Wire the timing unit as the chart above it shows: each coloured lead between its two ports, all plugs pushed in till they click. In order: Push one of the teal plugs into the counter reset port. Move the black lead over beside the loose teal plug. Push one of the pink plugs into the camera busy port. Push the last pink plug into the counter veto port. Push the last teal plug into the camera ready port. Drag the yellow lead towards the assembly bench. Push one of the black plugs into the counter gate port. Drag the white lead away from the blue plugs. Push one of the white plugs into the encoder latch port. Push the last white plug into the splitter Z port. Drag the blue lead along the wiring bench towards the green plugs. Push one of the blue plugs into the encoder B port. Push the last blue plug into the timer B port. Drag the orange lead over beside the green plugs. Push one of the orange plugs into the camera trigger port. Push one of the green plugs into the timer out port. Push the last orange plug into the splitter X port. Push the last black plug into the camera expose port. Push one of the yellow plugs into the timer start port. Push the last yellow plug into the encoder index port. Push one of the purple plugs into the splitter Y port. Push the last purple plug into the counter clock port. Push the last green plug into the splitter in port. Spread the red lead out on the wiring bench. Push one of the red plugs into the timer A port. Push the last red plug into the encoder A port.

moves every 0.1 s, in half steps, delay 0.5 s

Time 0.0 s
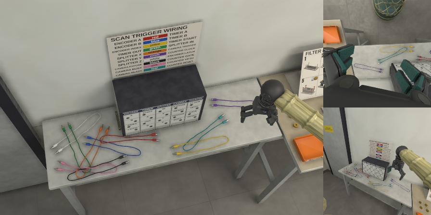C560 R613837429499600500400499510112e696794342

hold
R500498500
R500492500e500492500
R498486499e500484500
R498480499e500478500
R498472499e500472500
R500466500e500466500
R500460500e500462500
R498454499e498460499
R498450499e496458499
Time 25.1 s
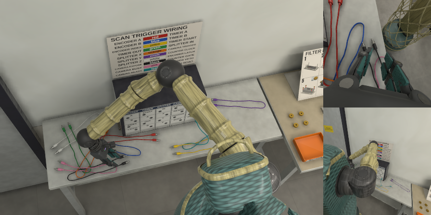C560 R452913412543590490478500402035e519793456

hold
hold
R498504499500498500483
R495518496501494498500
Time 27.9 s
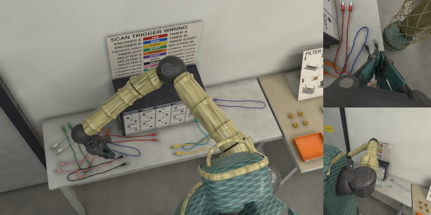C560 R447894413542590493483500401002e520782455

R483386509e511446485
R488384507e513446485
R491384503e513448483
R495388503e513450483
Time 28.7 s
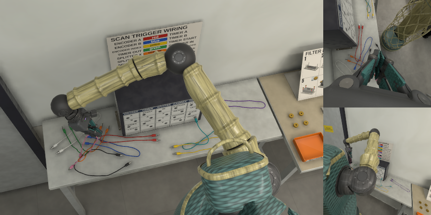C560 R439843418543590492483500401002e526758449

hold
hold
hold
hold
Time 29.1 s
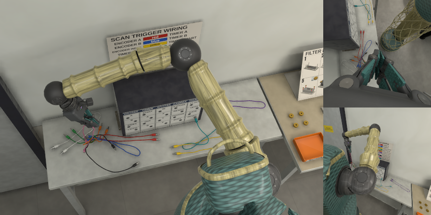C560 R438825418543590492483500401002e529749446

hold
hold
hold
hold
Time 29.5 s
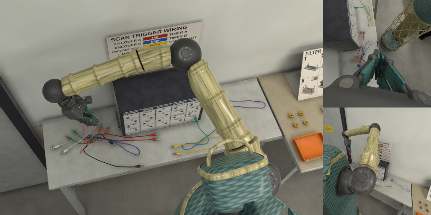C560 R438824418543590492483500401002e529749446

hold
hold
hold
hold
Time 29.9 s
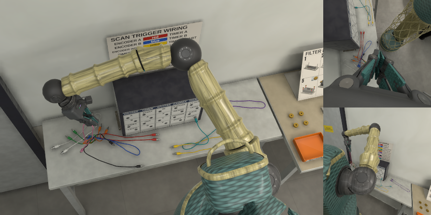C560 R438824418543590492483500401002e529749446

hold
hold
hold
hold
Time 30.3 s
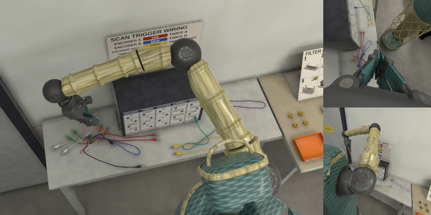C560 R438824418543590492483500401002e529749446

hold
hold
hold
hold
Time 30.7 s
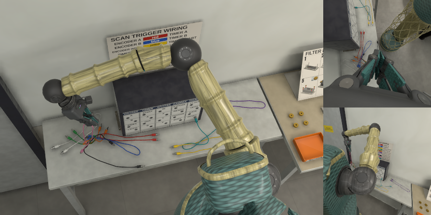C560 R438824418543590492483500401002e529749446

hold
hold
hold
hold
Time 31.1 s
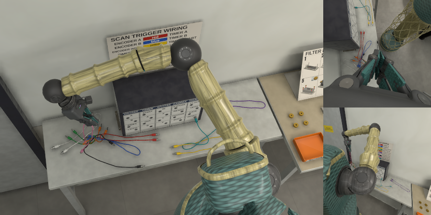C560 R438824418543590492483500401002e529749446

hold
hold
hold
hold
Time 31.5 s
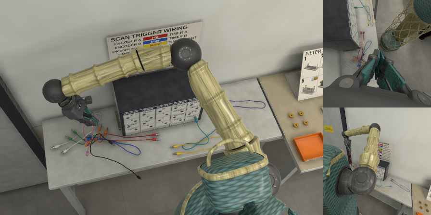C560 R438824418543590492483500401002e529749446

hold
hold
hold
hold
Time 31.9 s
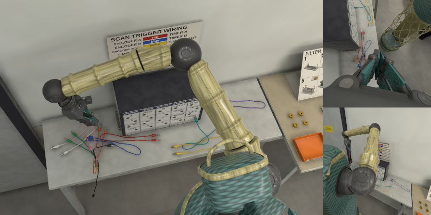C560 R438824418543590492483500401002e529749446

hold
hold
hold
hold
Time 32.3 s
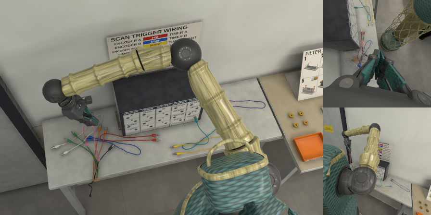C560 R438824418543590492483500401002e529749446

hold
hold
hold
hold
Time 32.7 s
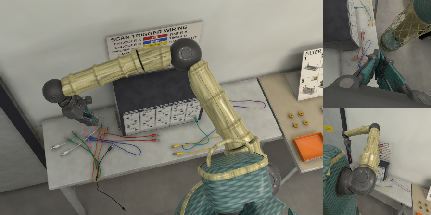C560 R438824418543590492483500401002e529749446

hold
hold
hold
hold
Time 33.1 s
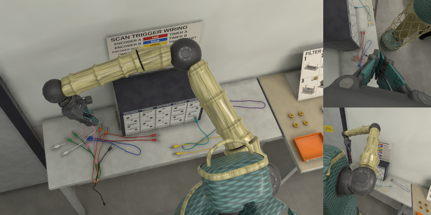C560 R438824418543590492483500401002e529749446

hold
hold
hold
hold
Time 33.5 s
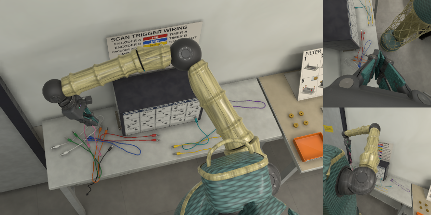C560 R438824418543590492483500401002e529749446

hold
hold
hold
hold
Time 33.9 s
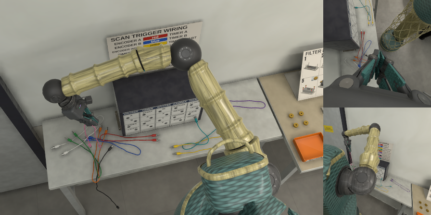C560 R438824418543590492483500401002e529749446

hold
hold
hold
hold
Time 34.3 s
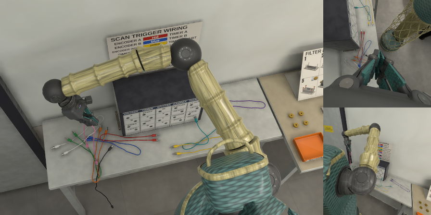C560 R438824418543590492483500401002e529749446

hold
hold
hold
hold
